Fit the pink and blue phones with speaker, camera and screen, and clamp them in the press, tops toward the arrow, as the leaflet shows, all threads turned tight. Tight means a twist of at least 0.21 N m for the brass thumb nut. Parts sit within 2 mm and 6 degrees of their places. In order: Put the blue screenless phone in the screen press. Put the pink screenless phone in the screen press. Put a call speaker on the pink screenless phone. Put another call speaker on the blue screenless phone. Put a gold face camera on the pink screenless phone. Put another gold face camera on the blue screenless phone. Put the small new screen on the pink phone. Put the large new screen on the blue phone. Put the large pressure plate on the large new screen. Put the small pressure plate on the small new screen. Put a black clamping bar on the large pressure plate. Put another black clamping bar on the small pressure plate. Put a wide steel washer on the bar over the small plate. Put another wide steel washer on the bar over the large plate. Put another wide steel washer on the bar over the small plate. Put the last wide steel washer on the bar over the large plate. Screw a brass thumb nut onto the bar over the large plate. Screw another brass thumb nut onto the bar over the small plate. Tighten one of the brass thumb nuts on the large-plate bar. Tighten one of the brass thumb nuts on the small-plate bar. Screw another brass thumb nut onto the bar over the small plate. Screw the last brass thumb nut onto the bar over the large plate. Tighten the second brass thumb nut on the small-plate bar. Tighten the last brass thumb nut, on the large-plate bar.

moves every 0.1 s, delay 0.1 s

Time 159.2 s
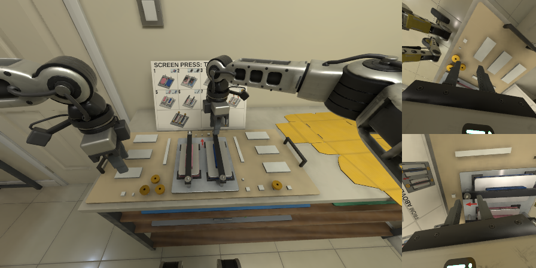C542 R511585350499600500521500402036e569527307 L446576305501600500462500592038e384516271

R462496454500504499500 L472489520
R460499452499504500500 L478491516
R460500451499505500500 L484494511
R460500451500505500500 L490496508
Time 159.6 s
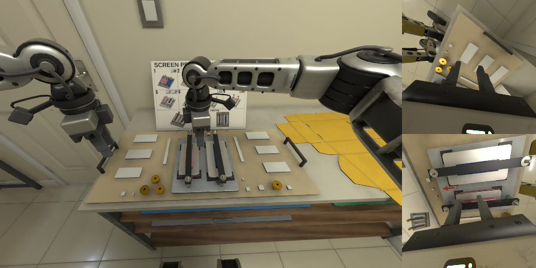C542 R495583330500600500515500401036e564524308 L435572313501600500462501592038e380517266

R459500450500505500500 L495498504
R460501451499505500500
R463502454499504501500 L499500500
R466506459500504501500
